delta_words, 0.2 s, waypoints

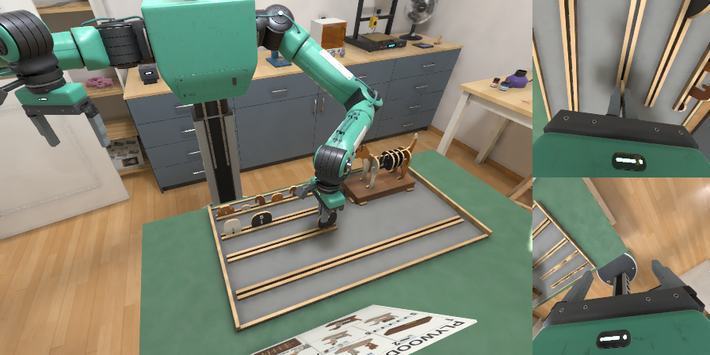R -427 297 503, 0 100 1, -100 0 7, 110. L 152 606 538, 0 100 -1, -34 1 94, 5. Base. Camera 687, -2 64 77, 100 3 0

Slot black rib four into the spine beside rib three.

R right 1 away 1 L right 20 up 40 ccw 6 close 5 B500500500
